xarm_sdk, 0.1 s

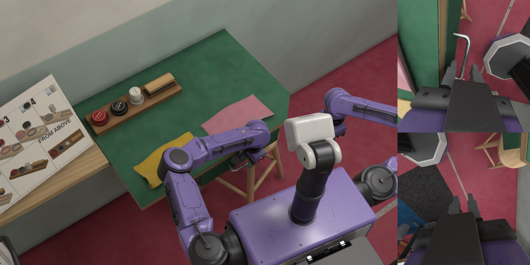R 361 -320 895, 0 0 -100, 100 0 0, 21. L 457 -73 779, 14 4 -99, -97 -20 -15, 35. Base. Camera -371 440 2368, 53 -21 -82, -40 -92 -2
right.set_servo_cartesian([361.0, -319.8, 895.5, -179.9, 0.0, 89.7])
right.set_gripper_position(186)
left.set_servo_cartesian([457.0, -72.6, 779.4, -171.6, 0.5, -78.5])
left.set_gripper_position(312)
base.move(0.0, 0.0, 0.0)

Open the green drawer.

right.set_servo_cartesian([361.4, -319.3, 895.3, -179.9, 0.1, 89.7])
left.set_servo_cartesian([461.3, -70.4, 751.1, -171.5, 0.2, -78.6])
